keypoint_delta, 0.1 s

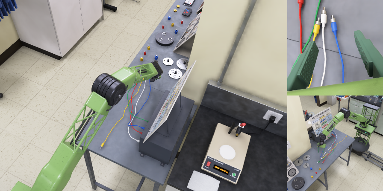R 128 1446 1275, -1 87 50, 100 -1 3, 65. Base. Camera 1509, 4 79 61, 100 -5 0

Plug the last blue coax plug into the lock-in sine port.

R496527521544500503464500497 B500500500
